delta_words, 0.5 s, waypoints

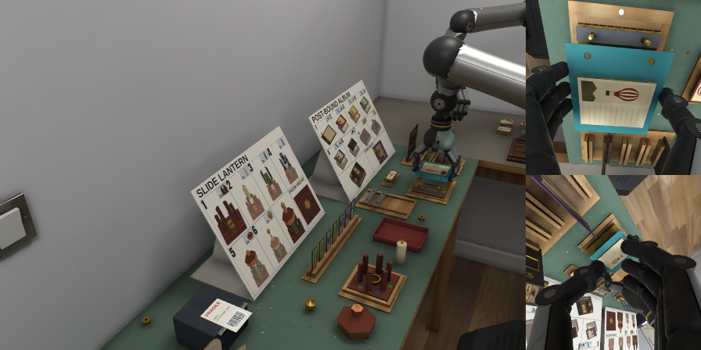R 593 583 1441, -3 88 -48, 45 -42 -79, 17, tips 0 -18 145, 23 17 147, 0 17 147, -23 17 147. L 517 716 1314, 1 100 -1, -86 2 51, 96, tips 0 60 145, 23 -53 147, 0 -54 147, -23 -54 147. Base. Camera 785, -2 47 88, 100 5 0

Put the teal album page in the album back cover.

R right 21 down 29 away 33 tipaway 26 ccw 29 tipleft 6 open 1t500499500i500501500m500500500r500500500 L down 1 near 1 tipaway 0 close 15t500491501i500505500m500505501r500505500 B500500500
